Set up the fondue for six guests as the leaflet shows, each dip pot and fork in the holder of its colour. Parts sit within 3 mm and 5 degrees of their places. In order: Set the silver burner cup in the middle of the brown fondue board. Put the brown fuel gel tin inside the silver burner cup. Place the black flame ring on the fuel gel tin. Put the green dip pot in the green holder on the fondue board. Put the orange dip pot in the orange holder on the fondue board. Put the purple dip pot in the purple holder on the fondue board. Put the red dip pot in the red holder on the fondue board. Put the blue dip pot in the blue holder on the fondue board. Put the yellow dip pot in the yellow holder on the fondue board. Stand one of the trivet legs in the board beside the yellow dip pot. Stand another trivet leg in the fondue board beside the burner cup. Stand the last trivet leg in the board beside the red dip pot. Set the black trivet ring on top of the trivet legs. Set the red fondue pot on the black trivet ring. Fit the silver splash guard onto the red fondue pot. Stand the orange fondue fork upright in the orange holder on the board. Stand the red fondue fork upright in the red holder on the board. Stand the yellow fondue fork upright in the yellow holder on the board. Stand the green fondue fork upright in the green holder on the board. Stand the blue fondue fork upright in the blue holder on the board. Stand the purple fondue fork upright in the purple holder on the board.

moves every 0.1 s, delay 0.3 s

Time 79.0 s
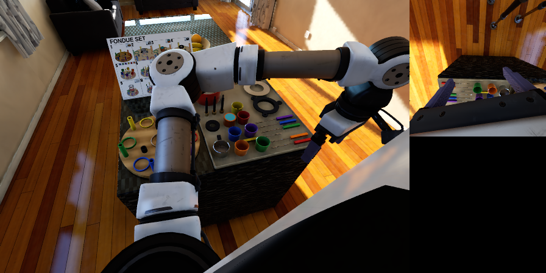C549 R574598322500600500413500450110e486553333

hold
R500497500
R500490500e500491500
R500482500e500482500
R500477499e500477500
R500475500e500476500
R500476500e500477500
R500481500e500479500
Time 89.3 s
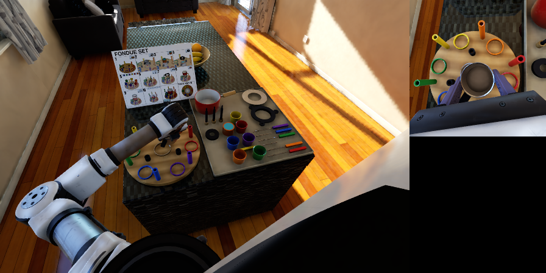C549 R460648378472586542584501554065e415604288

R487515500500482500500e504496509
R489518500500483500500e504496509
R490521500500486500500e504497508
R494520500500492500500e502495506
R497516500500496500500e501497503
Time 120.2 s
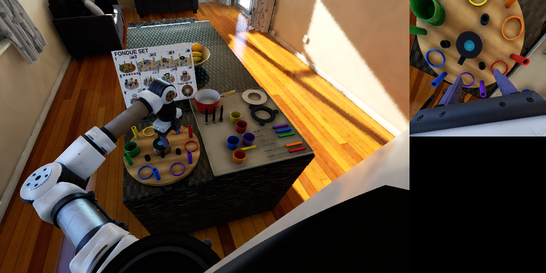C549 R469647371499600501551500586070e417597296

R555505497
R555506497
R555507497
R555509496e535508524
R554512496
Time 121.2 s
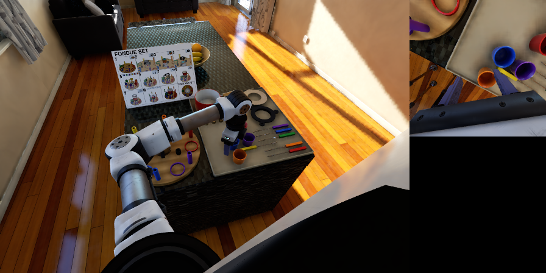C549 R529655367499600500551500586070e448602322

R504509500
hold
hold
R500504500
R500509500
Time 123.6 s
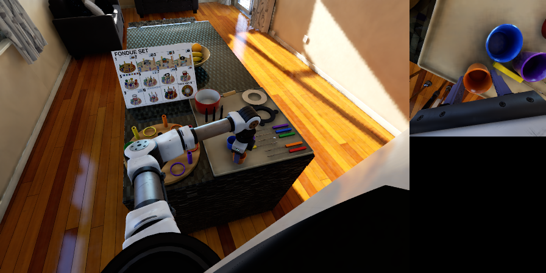C549 R537669366500600500551500586056e457609324

R462471521
R457476524e480488493
R455480526e483491493
R454485527e484490493
R453488527
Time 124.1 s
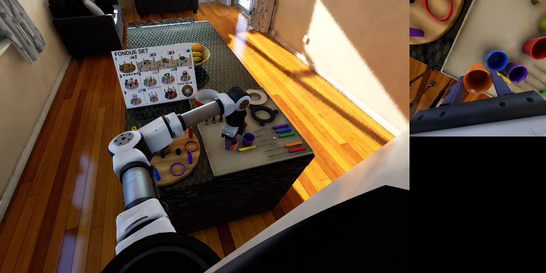C549 R525653373500600500551500586056e449600323

R452491527
R452492528
R452494528
R452497527
R452499528
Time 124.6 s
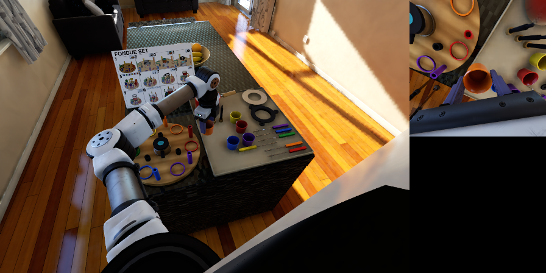C549 R499645388500600500551500586056e441595320

R453503528
R459513524
R467524519
R481533511
R495536504
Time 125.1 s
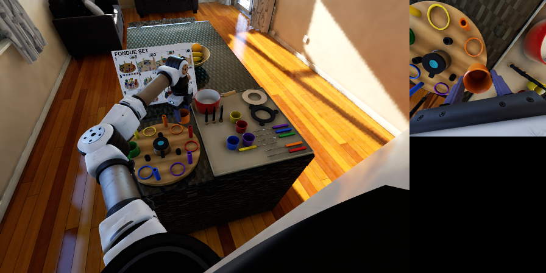C549 R476643402501600500551500586056e439590320

R501530500
R501520500
R500509500
hold
hold
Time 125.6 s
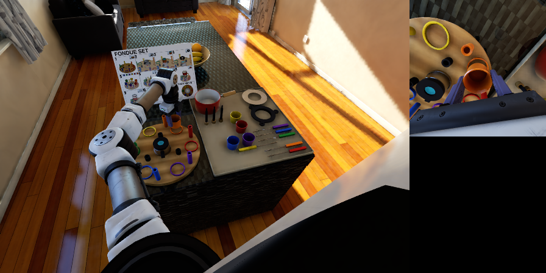C549 R464659408500600500551500586056e443595321

R501500500
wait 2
R500502500
R501504500
R501506500
R500507500
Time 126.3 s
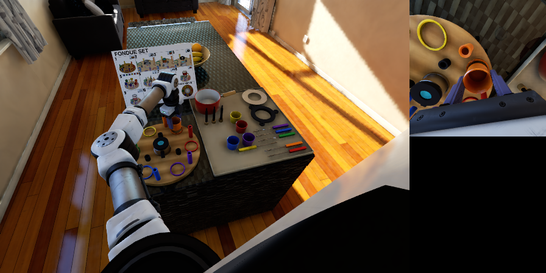C549 R464662408500600500551500586056e443597321

R500509500
R500509500
R500507500
R500504500
hold
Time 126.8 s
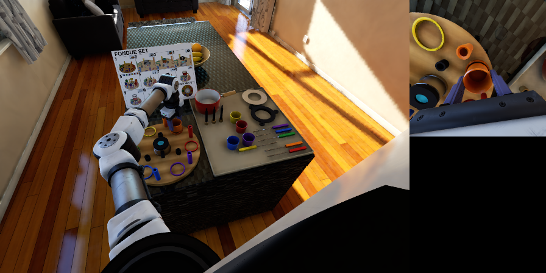C549 R464665408500600500551500586056e444598321

hold
R500501500500500500510
hold
hold
hold
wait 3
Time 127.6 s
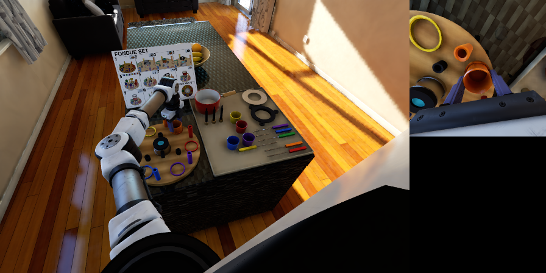C549 R464667408500600500551500586056e444599321

hold
R500491500
R501482500
R505472499
R512467497
R526470495
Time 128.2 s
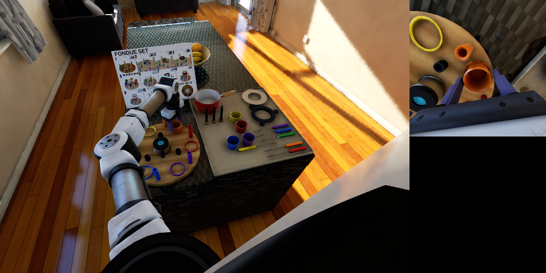C549 R464665408500600500551500586066e444599320

R538478492500500500504e505497505
R546487490
R549494490
R550500490
R549503490
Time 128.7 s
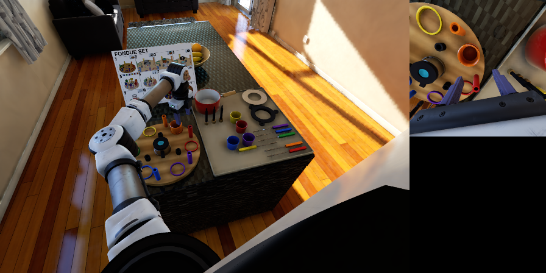C549 R477651406500600501551500586066e443593321

R549505490
R549507490
R549509490
R549509490
R548510490
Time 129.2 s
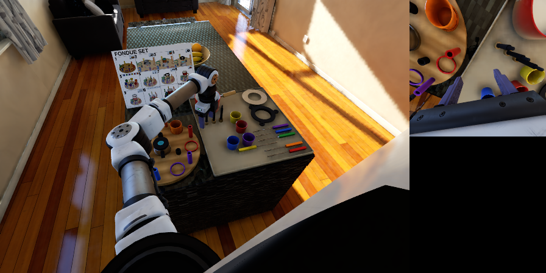C549 R504651400500600501551500586070e451595326

R548511490
R548512490
R547512491
R541511492
R535510493
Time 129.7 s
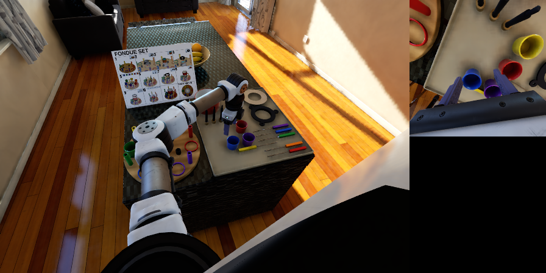C549 R531657395500600500551500586070e465597330

R525508495
R516505497
R508503498499500500500
R503501499
hold
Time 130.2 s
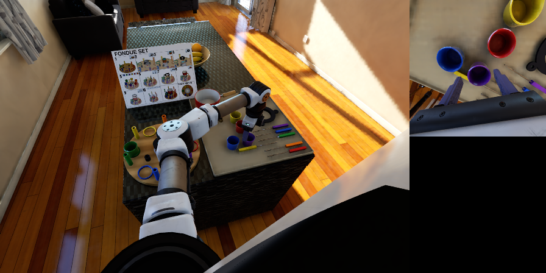C549 R549662391500600500551500586070e479599333

hold
hold
R499502500
R499504500
R500506500
R500509500
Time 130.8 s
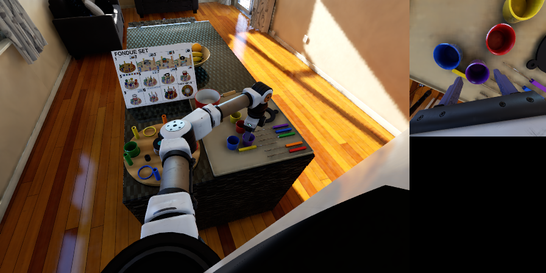C549 R551662391500600500551500586070e481600333

R500514500
R500517500501500500500
R500512500
R500506500
hold
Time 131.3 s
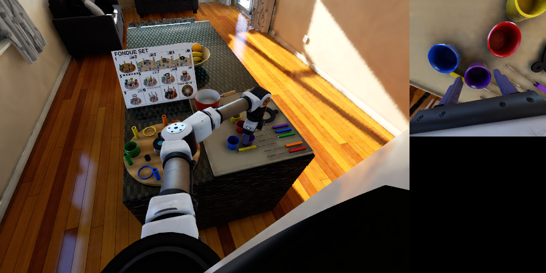C549 R551668390500600500551500586070e482602333

R500501500
R500500500500500500475
hold
hold
hold
hold
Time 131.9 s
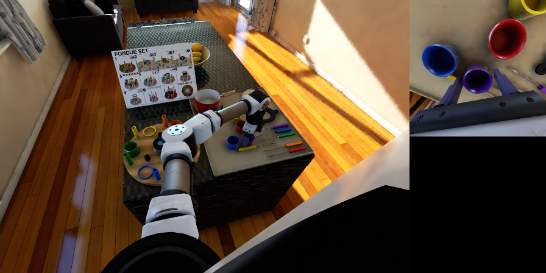C549 R551670390500600500551500586070e482603332

hold
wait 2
R500491500
R499480500
R497469499
R495461497
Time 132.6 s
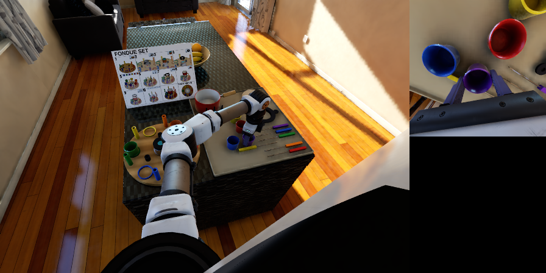C549 R551670390500600500551500586056e482603332

R490456494e485486501
R482454491e479485500
R474458488
R467464484
R461473481
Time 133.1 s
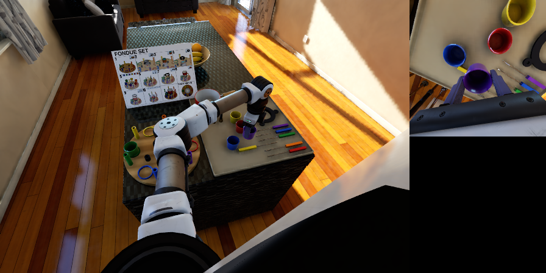C549 R548653389500600501551499586056e477596333

R457480479e456489486
R454488478e453485482
R453495477e454492478
R453500476e456502474
R453505476
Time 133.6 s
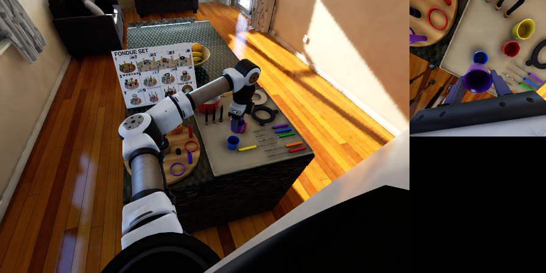C549 R532636382500600501551499586056e456590329

R453508477
R453509477
R453511478
R454514478
R455516478
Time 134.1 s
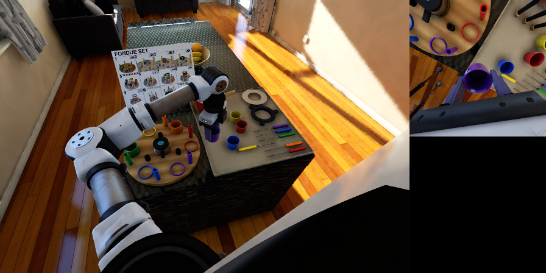C549 R504636368500600501551499586056e432590314

R457517479500500501500e475512460
R462522481
R469528485
R482532492
R495533497
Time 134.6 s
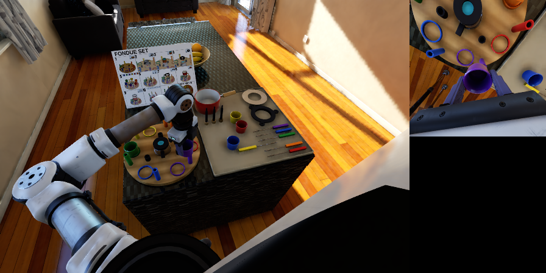C549 R479643356500600501551499586056e415595293

R500527500
R500519500
R500509500
R500502500
hold
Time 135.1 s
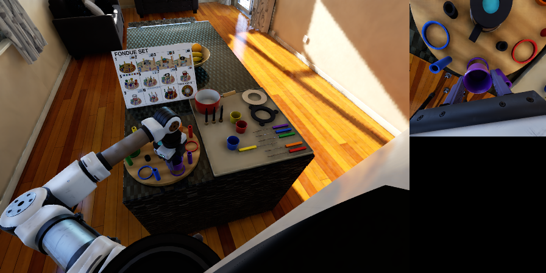C549 R471660352500600500551500586056e412602283

hold
R500503500
R500507500500500499500
R500510500
R500511500
R500508501
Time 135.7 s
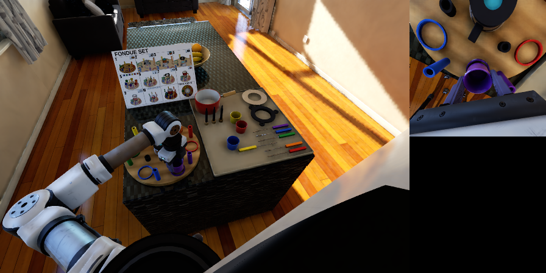C549 R471663352499600501551500586056e412604283

R500504500
R500502500
hold
hold
R500501500500500500510
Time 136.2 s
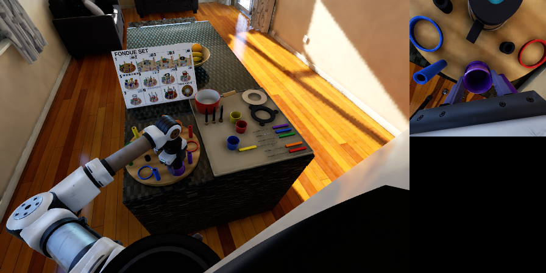C549 R471667352500600501551499586056e412606282

hold
hold
hold
hold
hold
R500492500
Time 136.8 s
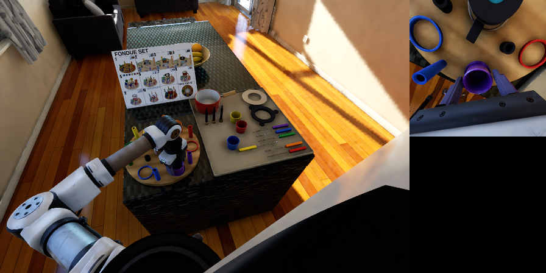C549 R471667352500600500551499586066e413606282

R501484499
R504479492
R509478484500500500504
R515483474e496499493
R519490467500501500500e497503491
R519496467e497503491
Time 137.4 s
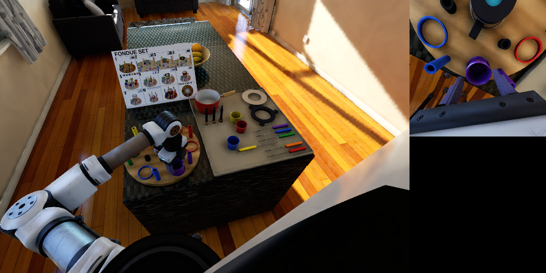C549 R472660349500600501551499586066e412603282

R516499472e499505493
R512500479e500504496
R508500486
R504500493
hold
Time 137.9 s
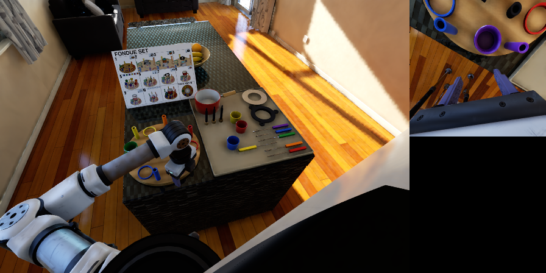C549 R481656334500600501552499586070e410604278

hold
hold
B500499500
B501497501
B501493501
B502489501
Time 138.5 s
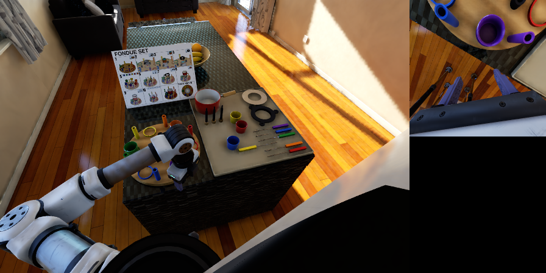C549 R483656331500600501551499586070e410604277

B502485502
B503482503
B503479504
B504475504
B505472504
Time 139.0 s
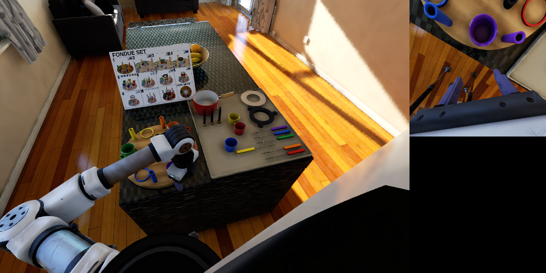C549 R483656331500600501552499586070e410604277

B505470504
B505467505
B506464506
B507462506
B507461506
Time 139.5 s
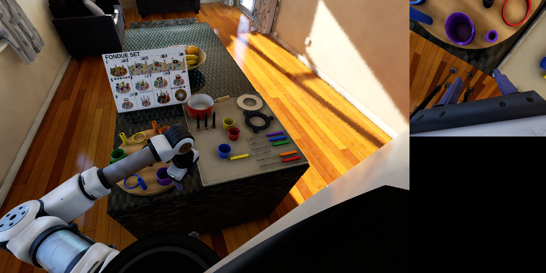C549 R483656331500600501552499586070e410604277

B507459506
B507458506
B507457507
B507456507
B507455507
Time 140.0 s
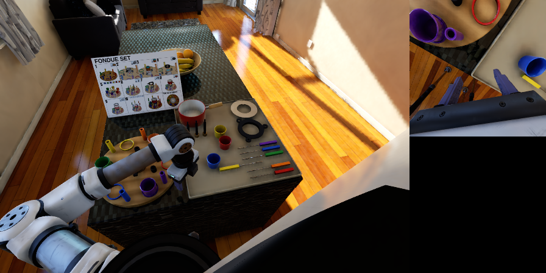C549 R483656331500600501552499586070e410604277

B507455507
B508456507
B508457506
B507458506
B507458506
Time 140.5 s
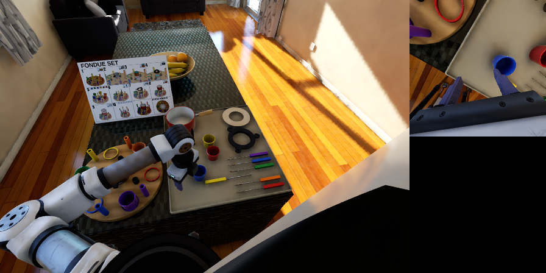C549 R483656331500600501552499586070e408604276

B507460506
B506462506
B506464506
B506466505
B505468505
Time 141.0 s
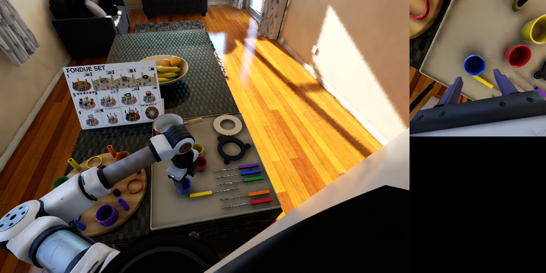C549 R483656331500600501552499586070e408604276

B504471505
B504474504
B504478503
B503481503
B503484503
